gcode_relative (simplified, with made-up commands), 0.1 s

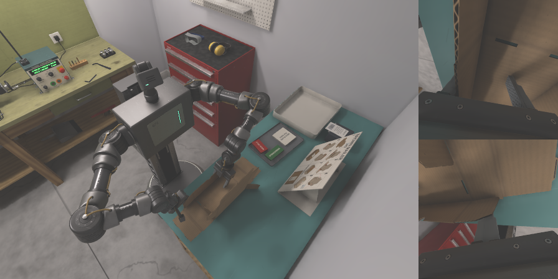R 406 -172 51, -12 40 -91, -8 -92 -39, 0. L 450 54 20, -7 -31 -95, 100 -1 -7, 72. Base. Camera 823 -353 1098, -45 42 -79, 71 70 -3

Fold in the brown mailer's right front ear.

T1 G91 G1 X12.8 Y5.9 Z-0.2 A-0.8 B-2.0 C0.1 S0.0
T2 G91 G1 X0.0 Y0.0 Z0.0 A0.0 B0.0 C0.0 S72.1
